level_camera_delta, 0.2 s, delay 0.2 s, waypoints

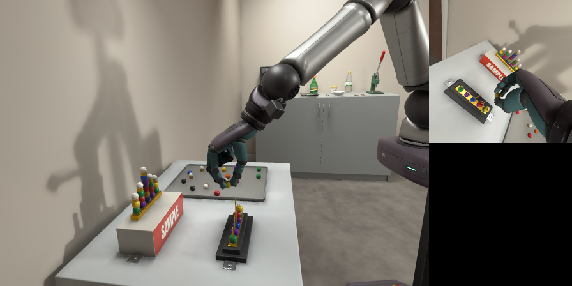R 19 247 588, 0 100 1, -100 0 3, 6, tips 14 36 124, 24 57 125, 6 57 125, -10 42 56, -22 42 51. Base. Camera 365, -1 26 97, 100 5 0

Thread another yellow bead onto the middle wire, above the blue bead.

R515503462500492500494t502511497i498494498m500496498r501499500l500500500 B500500500
